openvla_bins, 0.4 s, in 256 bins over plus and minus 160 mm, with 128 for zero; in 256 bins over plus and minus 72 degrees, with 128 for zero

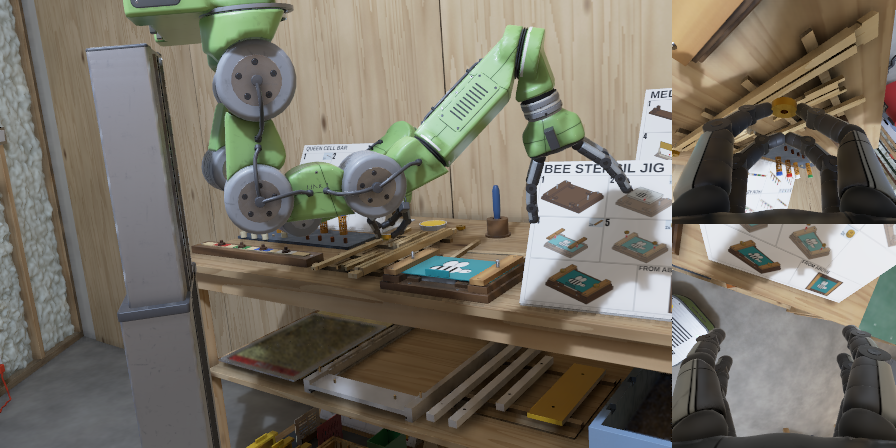R 393 -44 1079, 43 87 24, 86 -32 -40, 126, tips 18 -74 147, 18 74 147, -18 74 147, -18 -74 147. L 120 14 1659, -14 81 57, -96 2 -28, 23, tips 19 19 146, 18 -20 146, -18 -5 142, -18 8 142. Base. Camera 461, -10 -97 -20

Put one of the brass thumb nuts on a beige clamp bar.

128 128 128 128 128 128 255 128 128 128 128 128 128 128 128 128 128 128 128 156 130 93 135 154 128 16 128 127 127 128 129 127 128 130 128 128 127 128 128 128 128
